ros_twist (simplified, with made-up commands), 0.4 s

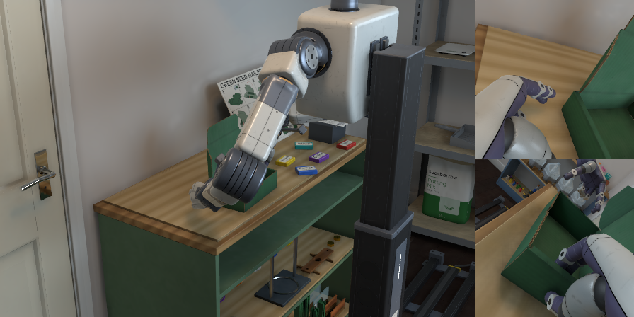R 377 -130 42, 3 23 -97, -11 97 23, 4, tips 11 39 122, 23 58 124, 7 58 124, -10 44 56, -22 41 51. L 351 157 88, 3 -85 -53, -100 -7 5, 96, tips 15 12 123, 23 -106 124, 6 -107 125, -10 -40 67, -22 -39 61. Base. Camera -677 1542 903, 53 -76 -38, -82 -57 0

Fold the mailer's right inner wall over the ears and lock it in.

right_twist: {linear: {x: 0.000, y: 0.000, z: 0.000}, angular: {x: 0.00, y: 0.00, z: 0.00}}
right_gripper: {position: 0.029}
right_thumb: {thumb_x: -0.001, thumb_y: -0.068, thumb_z: 0.009}
right_index: {index_x: 0.000, index_y: 0.048, index_z: 0.005}
right_middle: {middle_x: 0.002, middle_y: 0.048, middle_z: 0.005}
right_ring: {ring_x: -0.001, ring_y: 0.002, ring_z: 0.002}
right_little: {little_x: 0.000, little_y: 0.000, little_z: 0.000}
left_twist: {linear: {x: 0.000, y: 0.000, z: 0.000}, angular: {x: 0.00, y: 0.00, z: 0.00}}
left_gripper: {position: 0.096}
left_thumb: {thumb_x: 0.000, thumb_y: 0.000, thumb_z: 0.000}
left_index: {index_x: 0.000, index_y: 0.000, index_z: 0.000}
left_middle: {middle_x: 0.000, middle_y: 0.000, middle_z: 0.000}
left_ring: {ring_x: 0.000, ring_y: 0.000, ring_z: 0.000}
left_little: {little_x: 0.000, little_y: 0.000, little_z: 0.000}
cmd_vel: {linear: {x: 0.000, y: 0.000}, angular: {z: 0.000}}
